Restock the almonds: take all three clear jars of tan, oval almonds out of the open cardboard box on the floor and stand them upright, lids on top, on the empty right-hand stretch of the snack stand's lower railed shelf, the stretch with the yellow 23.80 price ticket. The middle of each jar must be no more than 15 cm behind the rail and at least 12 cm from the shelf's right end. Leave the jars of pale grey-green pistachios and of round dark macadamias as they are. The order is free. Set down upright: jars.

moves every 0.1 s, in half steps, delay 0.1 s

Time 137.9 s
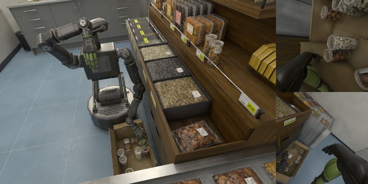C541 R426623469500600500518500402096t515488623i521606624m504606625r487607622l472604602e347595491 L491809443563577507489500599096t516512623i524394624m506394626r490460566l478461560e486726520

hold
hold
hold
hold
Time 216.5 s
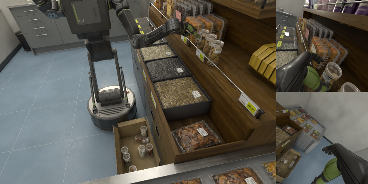C541 R426523469500600500518500402096t515488623i521606624m504606625r487607622l472604602e347495491 L580598488582557503502502400069t515495624i524412625m506409625r490460566l479461559e492611504

L431480485502520501500
L434484475502526501500
L439490464501530503500
L445494456501532507500
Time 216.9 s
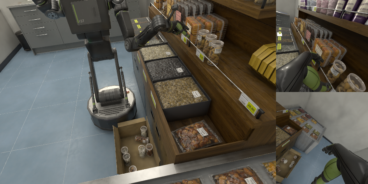C541 R426523469500600500518500402096t515488623i521606624m504606625r487607622l472604602e347495491 L564593482581557489485503401068t515495624i524412625m506412625r490460566l479461559e479617504

L447496450503534508500
L450498447505534509500
L452498448504532510500e480502496
L453498446504532510500e492502499
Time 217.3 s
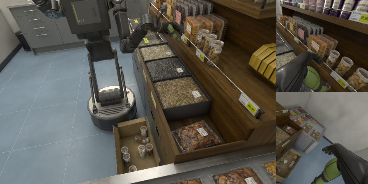C541 R426523469500600500518500402096t515488623i521606624m504606625r487607622l472604602e347495491 L553594472574562473463504407068t515495624i524412625m506412625r490460566l479461559e473618503

L453498446506534511500e506502502
L452500448508534512500e504498500
L454500449507534514500e493492491
L455498447507532514500e493488486
